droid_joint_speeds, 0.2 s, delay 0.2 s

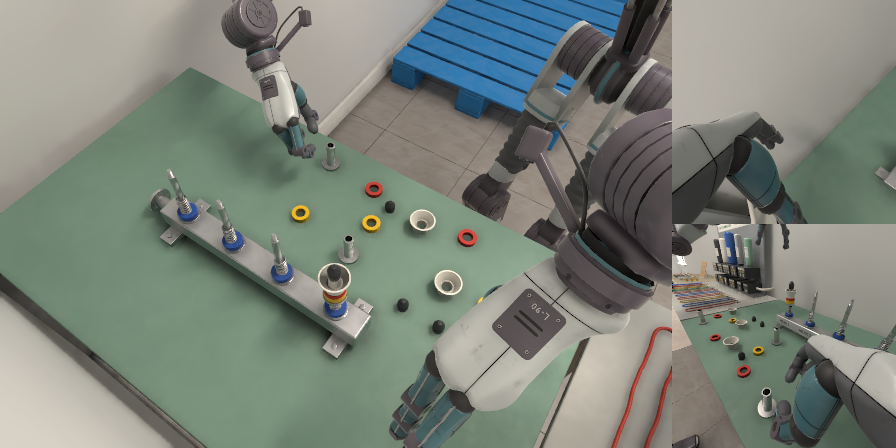R joints 82 75 -97 108 122 -36 -32, 506 -285 68, -33 32 -89, 71 71 0, 19, tips 24 31 133, 25 85 135, 8 54 93. L joints 66 43 -34 112 43 -95 39, 729 242 323, 0 0 -100, -100 0 0, 119, tips 21 13 152, 30 -130 154, 6 -130 154. Torso joints 523. Base. Camera 900 271 794, -35 -43 -83, -77 64 -2

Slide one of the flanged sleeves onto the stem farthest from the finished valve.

[-0.06, -0.02, -0.05, 0.14, -0.17, 0.16, 0.15, 0.89, 0.000, 0.024, 0.000, -0.001, -0.021, 0.000, 0.000, 0.000, 0.000, 0.00, 0.00, 0.00, -0.01, 0.00, 0.00, 0.00, 0.00, 0.000, 0.000, 0.000, 0.000, 0.000, 0.000, 0.000, 0.000, 0.000, 0.000, 0.000, 0.000, 0.00]
